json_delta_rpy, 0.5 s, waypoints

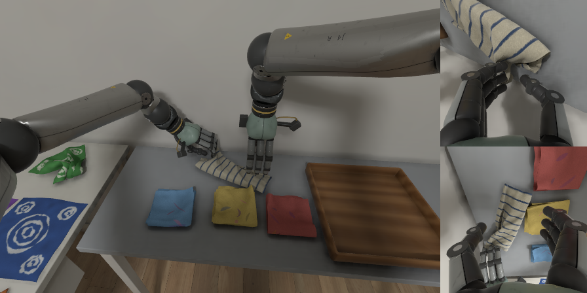R 607 -58 120, 0 0 -100, -100 0 0, 99, tips 0 -59 145, 23 58 147, 0 58 147, -23 57 147. L 701 101 37, 19 -58 -79, 14 81 -57, 22, tips 0 21 145, 23 -19 147, 0 -19 147, -23 -19 147. Base. Camera 140 8 550, 75 7 -66, 9 -100 0

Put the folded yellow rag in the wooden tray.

{"right": {"position": {"x": 0.0, "y": 0.2, "z": 0.0}, "thumb": {"thumb_x": 0.0, "thumb_y": 0.1, "thumb_z": 0.1}, "index": {"index_x": 0.0, "index_y": 0.4, "index_z": -0.1}, "middle": {"middle_x": 0.0, "middle_y": 0.4, "middle_z": -0.1}, "ring": {"ring_x": 0.0, "ring_y": 0.4, "ring_z": -0.1}}, "left": {"position": {"x": -5.7, "y": 37.4, "z": 17.3}, "thumb": {"thumb_x": 0.0, "thumb_y": -0.1, "thumb_z": 0.1}, "index": {"index_x": 0.0, "index_y": -0.3, "index_z": 0.0}, "ring": {"ring_x": 0.0, "ring_y": 0.0, "ring_z": -0.1}}}
